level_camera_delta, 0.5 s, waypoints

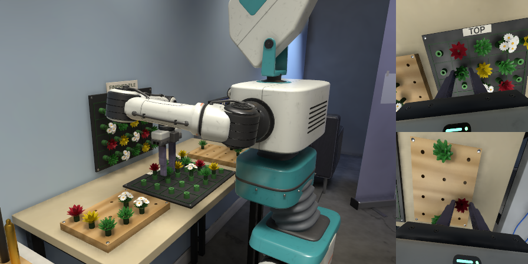R 173 433 1417, 0 100 0, 52 0 85, 43. L -116 430 1053, 0 100 0, 52 0 85, 42. Base. Camera 489, 0 25 97, 100 0 0

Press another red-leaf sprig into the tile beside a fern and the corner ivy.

R500501500500500500494 L501498501500500500499 B500500500
